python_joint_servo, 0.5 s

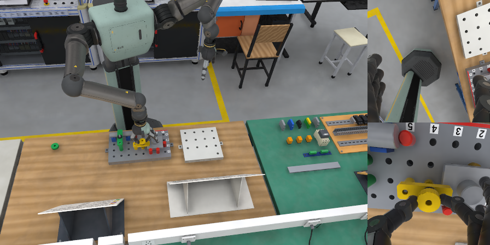R joints 90 24 -109 95 -72 -1 80, 520 -112 96, 0 0 -100, 18 98 0, 26, tips 0 -23 144, 23 78 145, 0 21 146, -23 78 145. L joints 153 58 -136 127 -82 29 -75, 405 330 354, 0 0 -100, 72 -69 0, 126, tips 0 76 145, 23 -74 147, 0 -74 147, -23 -74 147. Torso joints 791. Base. Camera 1429 -395 1379, -55 33 -77, 47 88 4
right.servo_j([1.576, 0.427, -1.894, 1.651, -1.252, -0.026, 1.400])
right.gripper.move(0.026)
right.move_thumb(0.000, -0.023, 0.144)
right.move_index(0.023, 0.078, 0.145)
right.move_middle(0.000, 0.021, 0.146)
right.move_ring(-0.023, 0.078, 0.145)
left.servo_j([2.670, 1.018, -2.372, 2.219, -1.429, 0.514, -1.316])
left.gripper.move(0.126)
left.move_thumb(0.000, 0.076, 0.145)
left.move_index(0.023, -0.074, 0.147)
left.move_middle(0.000, -0.074, 0.147)
left.move_ring(-0.023, -0.074, 0.147)
torso.move(0.791)
base.move(0.000, 0.000, 0.000)

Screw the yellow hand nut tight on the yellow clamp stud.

right.servo_j([1.551, 0.437, -1.846, 1.646, -1.290, -0.039, 2.489])
right.gripper.move(0.012)
right.move_thumb(0.000, -0.016, 0.142)
right.move_middle(0.000, 0.010, 0.143)
left.servo_j([2.661, 1.023, -2.351, 2.216, -1.446, 0.516, -1.320])
torso.move(0.788)
